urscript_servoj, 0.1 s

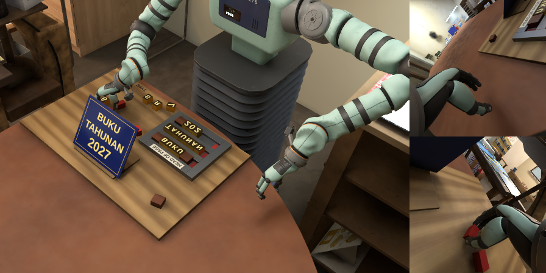R joints 28 27 -33 105 51 -141 148, 462 -239 779, 1 0 -100, 51 -86 0, 27, tips 12 19 105, 17 59 106, 3 59 105. L joints 38 97 -66 121 47 -29 63, 409 372 838, 0 0 -100, -97 26 0, 42, tips 13 -12 105, 18 -67 106, 3 -67 106. Torso joints 243. Base. Camera 1137 648 1771, -58 -41 -71, -64 76 9
servoj([0.4810, 0.4772, -0.5679, 1.8246, 0.8912, -2.4615, 2.5781]) # right
rq_move(169) # right
set_thumb([0.012, 0.019, 0.105]) # right
set_index([0.017, 0.059, 0.106]) # right
set_middle([0.003, 0.059, 0.105]) # right
servoj([0.6668, 1.6914, -1.1526, 2.1151, 0.8167, -0.5079, 1.0946]) # left
rq_move(121) # left
set_thumb([0.013, -0.012, 0.105]) # left
set_index([0.018, -0.067, 0.106]) # left
set_middle([0.003, -0.067, 0.106]) # left
set_torso([0.243])
set_base([0.000, 0.000, 0.0000])

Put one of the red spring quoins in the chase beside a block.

servoj([0.4805, 0.4774, -0.5688, 1.8245, 0.8908, -2.4603, 2.5781]) # right
rq_move(218) # right
set_thumb([0.013, 0.030, 0.102]) # right
set_index([0.017, 0.052, 0.104]) # right
set_middle([0.003, 0.057, 0.104]) # right
rq_move(120) # left
set_index([0.018, -0.068, 0.106]) # left
set_middle([0.003, -0.067, 0.105]) # left
